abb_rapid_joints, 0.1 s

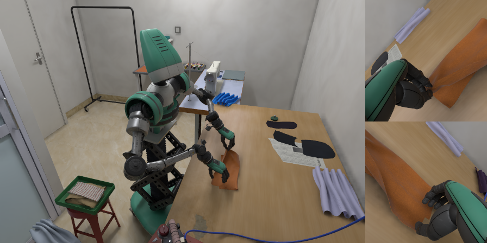R joints 30 59 -48 124 30 -62 45, 443 -169 844, 2 1 -100, 97 25 2, 41, tips 16 18 124, 21 73 125, 4 75 125, -13 76 122, -28 79 110. L joints 48 46 -68 126 18 -76 65, 441 73 870, 9 -2 -100, -98 16 -9, 0, tips 15 -41 123, 20 -55 126, 4 -49 124, -12 -47 122, -28 -49 109. Torso joints 274. Base. Camera 613 -1075 1731, -33 80 -51, 93 38 -1
T_ROB_R: MoveAbsJ [30.0,58.7,-48.2,124.2,30.1,-62.0,45.3], vmax, fine, tool0;
T_ROB_R: g_MoveTo 40.8;
T_ROB_R: Set_thumb [15.5,18.0,123.7];
T_ROB_R: Set_index [20.8,73.0,124.8];
T_ROB_R: Set_middle [3.7,74.7,124.5];
T_ROB_R: Set_ring [-12.7,76.2,122.0];
T_ROB_R: Set_little [-27.7,78.6,109.6];
T_ROB_L: MoveAbsJ [47.5,45.7,-67.8,125.5,18.3,-76.3,64.7], vmax, fine, tool0;
T_ROB_L: g_MoveTo 0.0;
T_ROB_L: Set_thumb [14.9,-41.3,123.2];
T_ROB_L: Set_index [20.3,-54.6,126.0];
T_ROB_L: Set_middle [4.0,-49.4,123.9];
T_ROB_L: Set_ring [-12.3,-46.7,122.0];
T_ROB_L: Set_little [-28.0,-48.7,109.1];
Set_torso [274.4];
Set_base [0.0,0.0,0.0];

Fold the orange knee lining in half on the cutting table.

T_ROB_R: MoveAbsJ [28.6,60.6,-47.7,126.7,29.9,-62.6,46.8], vmax, fine, tool0;
T_ROB_R: g_MoveTo 42.9;
T_ROB_R: Set_thumb [15.1,17.6,124.0];
T_ROB_R: Set_index [20.9,75.1,125.6];
T_ROB_R: Set_middle [3.7,75.8,125.9];
T_ROB_R: Set_ring [-12.7,76.3,122.0];
T_ROB_R: Set_little [-27.6,78.8,109.6];
T_ROB_L: Set_thumb [17.8,-58.5,115.9];
T_ROB_L: Set_index [19.7,-40.9,120.7];
T_ROB_L: Set_middle [4.3,-46.0,122.2];
T_ROB_L: Set_ring [-12.3,-46.6,122.0];
T_ROB_L: Set_little [-27.8,-49.5,109.1];
